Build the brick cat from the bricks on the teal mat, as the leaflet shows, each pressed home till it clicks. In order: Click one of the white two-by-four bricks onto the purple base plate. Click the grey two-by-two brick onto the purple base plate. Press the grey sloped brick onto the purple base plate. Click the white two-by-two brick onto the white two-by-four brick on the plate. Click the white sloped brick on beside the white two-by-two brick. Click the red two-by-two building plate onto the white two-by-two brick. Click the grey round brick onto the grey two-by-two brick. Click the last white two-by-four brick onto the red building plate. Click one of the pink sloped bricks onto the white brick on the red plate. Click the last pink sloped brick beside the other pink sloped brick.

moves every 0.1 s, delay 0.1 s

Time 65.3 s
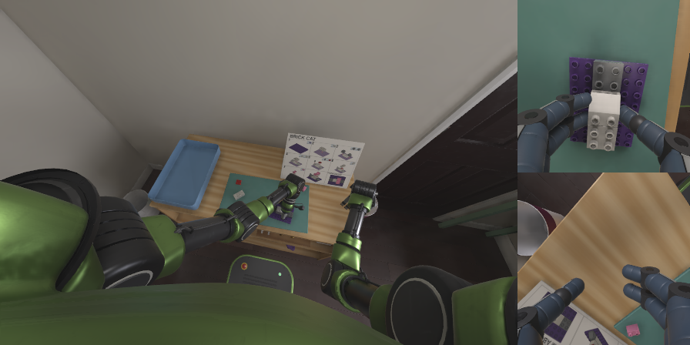C558 R617710336500600500423500437042t500470645i512529646m488529646e564656248 L537734331500600506466506406025t500522644i512479646m488479646e485643290

L499507498505500500500
L499508499501500501500
L499507500497499502500
L499507500495499502500
hold
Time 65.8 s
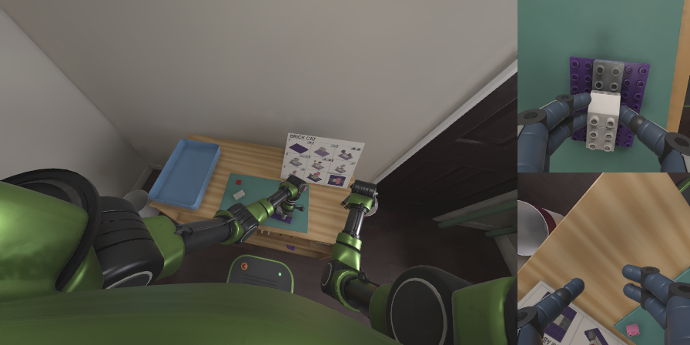C558 R618710337500600500423500437042t500470645i512529646m488529646e565656249 L537735332499600507467507406025t500521644i512479646m488479646e485643290

L499507499498500500500
hold
hold
hold
L498503499499500499500t500490497i500508498m500508498
L498500499499500497500t500501500i500501500m500501500
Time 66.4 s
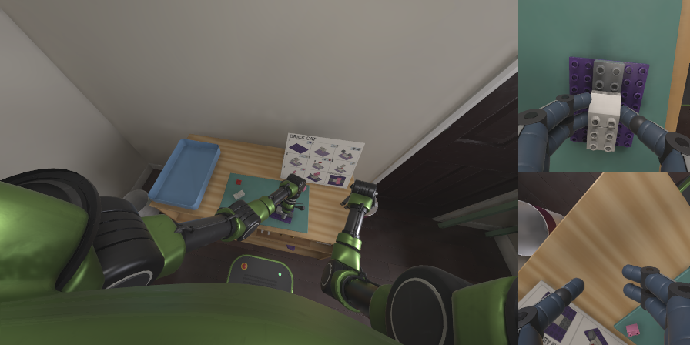C558 R618710337500600500423500437042t500470645i512529646m488529646e565656249 L537735332499600505467504406025t500522644i512480646m488479646e487642292

L498499499t500501500i500499500m500499500
L498498499499500498500t500502500i500497500m500497500
L499496499t500503500i500496500m500496500
L499494499t500503500m500496500
L499486499
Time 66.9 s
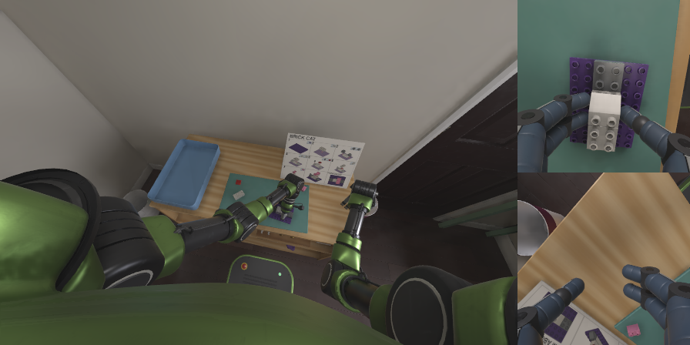C558 R617710336500600500423500437042t500470645i512529646m488529646e564656248 L537734331501600503467504406033t500526644i512476646m488476646e484643290

L496478500501501499500t500502501i500496500m500497500
L485475509507508494500t500502501m500497500
L470478519513516489500t500500501i500500501m500500501
L452485530516526490500t500497500i500504500m500504500
L440491539515533496500t500499501i500502500m500502500
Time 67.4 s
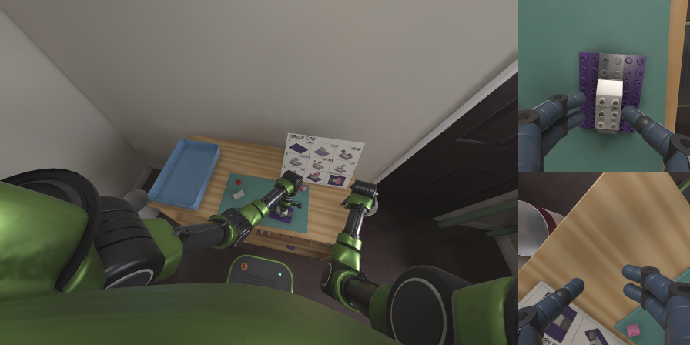C558 R617711336500600500423500437042t500470645i512529646m488529646e564656248 L533727334507599509461511409039t500529645i512472646m488472646e477648285

L434496545510537504500t500494499i500505499m500505499
L433498548504538510500t500500501i500499500m500499500
L433499550494539515500
L433499552487540517500
L432499551487540515500
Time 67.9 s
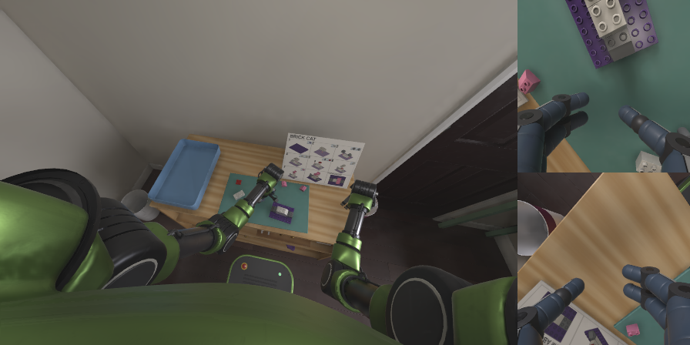C558 R618710336500600500423500437042t500470645i512529646m488529646e564656248 L510725351512598514423518439034t500526646i512475646m488475646e469651284

L431498550492540510500t500501500
L430498549497540506500
L431499548499539504500
L436503544500536503500
L446509537501531503500
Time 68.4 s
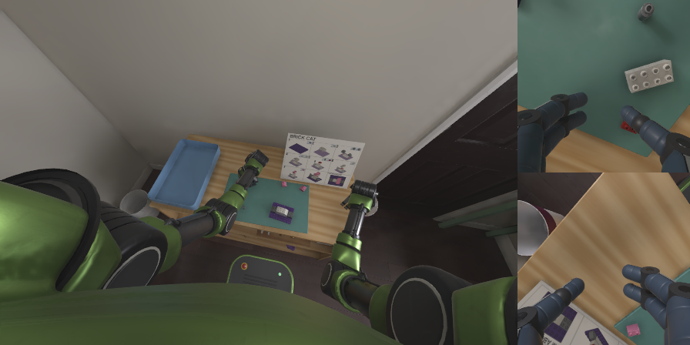C558 R617710336500600500423500437042t500470645i512529646m488529646e564656248 L480725373502600499400502493036t500527646i512474647m488474647e465646298

L463520525501522502500
L480527514
L492523505
L498514500
hold
